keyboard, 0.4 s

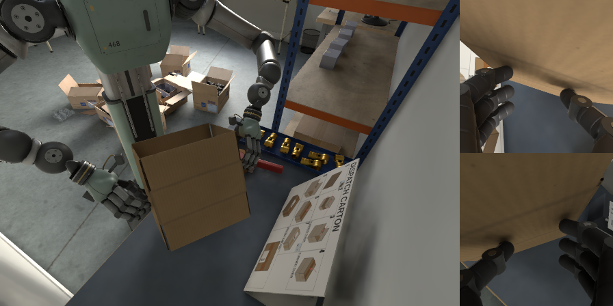R -226 584 365, 75 66 -10, 24 -40 -89, 50, tips 0 -35 145, 23 33 146, 0 33 147, -23 33 147. L 46 583 523, -28 65 -71, -66 41 63, 51, tips 0 36 145, 23 -34 147, 0 -33 147, -23 -33 147. Base. Camera 776, 3 72 70, 100 -4 0

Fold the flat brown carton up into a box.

R> a13 f10 w13 i12 e10 j5 z4 thumb 0 -1 0 L> d9 f10 s34 i12 e10 j5 z3 thumb 0 -1 0
